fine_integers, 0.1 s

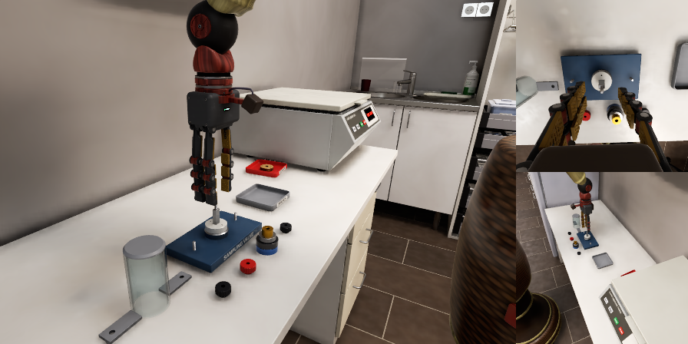R 456 -421 873, 0 -1 -100, -80 -60 1, 53. Base. Camera 620 134 1112, -39 -86 -34, -91 40 2
45628,-42114,87292,28035,-14023,42,5264,0,0,0

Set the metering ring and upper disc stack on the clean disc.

42970,-40224,88379,28038,-14024,12,5566,-2,-2,-2
